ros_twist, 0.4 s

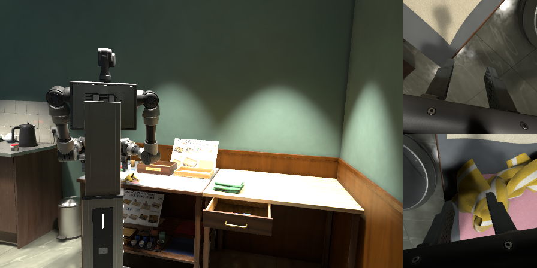R 427 -113 898, 15 -4 -99, 95 -28 15, 45. L 517 187 890, 12 1 -99, -99 1 -12, 44. Base. Camera -1693 -118 1423, 96 -26 -12, -26 -97 3

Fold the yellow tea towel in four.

right_twist: {linear: {x: 0.055, y: 0.051, z: -0.078}, angular: {x: 0.03, y: 0.22, z: -0.38}}
right_gripper: {position: 0.045}
left_twist: {linear: {x: 0.000, y: 0.000, z: 0.000}, angular: {x: 0.00, y: 0.00, z: 0.00}}
left_gripper: {position: 0.044}
cmd_vel: {linear: {x: 0.000, y: 0.000}, angular: {z: 0.000}}
